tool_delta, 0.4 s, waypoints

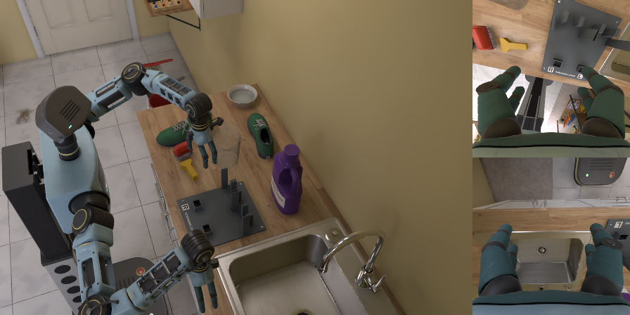R -92 1207 584, 0 100 0, -35 0 94, 112, tips 19 -66 131, 19 66 131, -19 66 131, -19 -66 131. L -113 1154 1058, 0 100 -1, 57 -1 -82, 90, tips 19 53 131, 19 -53 131, -19 -53 131, -19 53 131. Base. Camera 2325, 1 74 67, 100 -1 0

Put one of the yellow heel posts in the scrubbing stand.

R500501500500500500500 L507437532498497425466t500481499i500525499m500525499r500475499 B500500500
